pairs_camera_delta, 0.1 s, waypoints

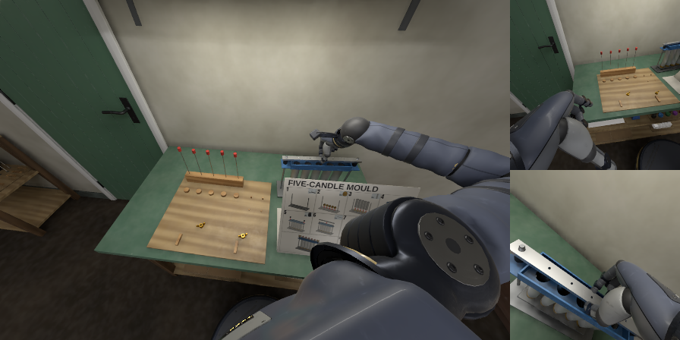R 272 -49 687, 2 70 71, 3 -71 70, 7, tips 17 31 124, 17 62 126, 7 45 62, -10 43 56, -22 42 51. L -480 235 270, 49 56 66, 9 73 -68, 72, tips 15 12 123, 16 -105 124, 6 -43 74, -10 -40 66, -22 -39 60. Base. Head -35 47. Camera 690, 0 -68 -73

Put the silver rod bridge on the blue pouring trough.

R: position x=+0 y=+1 z=+1 grip=-7 thumb thumb_x=+0 thumb_y=+3 thumb_z=-1 index index_x=+0 index_y=-3 index_z=-1 middle middle_x=+0 middle_y=-1 middle_z=+1 ring ring_x=+0 ring_y=+0 ring_z=+0 little little_x=+0 little_y=+0 little_z=+0 | L: position x=+0 y=+0 z=+0 rotation rx=-0.1 ry=-0.5 rz=-0.1 grip=-1 thumb thumb_x=+0 thumb_y=+0 thumb_z=+0 index index_x=+0 index_y=+0 index_z=+0 middle middle_x=+0 middle_y=+0 middle_z=+0 ring ring_x=+0 ring_y=+0 ring_z=+0 little little_x=+0 little_y=+0 little_z=+0 | base forward=+0 left=+0 turn_left=-0.1 | head pan=+0.6 tilt=+0.0
